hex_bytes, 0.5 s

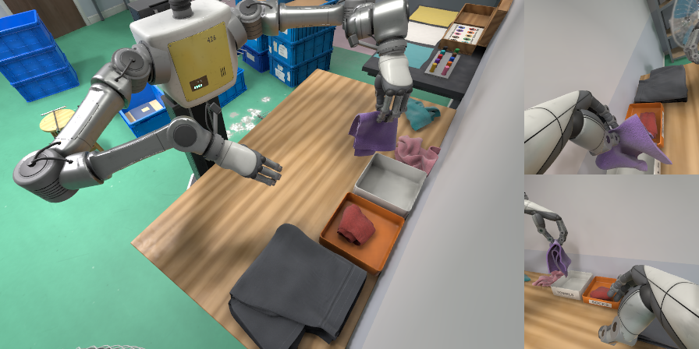R -27 550 471, 43 82 38, 75 -9 -65, 53, tips 13 16 134, 25 85 135, 7 85 136, -11 86 131. L 287 479 573, 1 100 -9, -10 9 99, 1, tips 18 -45 133, 25 -63 135, 7 -62 135, -11 -57 131. Base. Camera 1601, -5 78 63, 100 7 0

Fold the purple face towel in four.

98186C7427F3A378D27F28008008008008008008008008008017EE8019938A75F47E57A7472FFF800800800800800800800800800800800800800800800
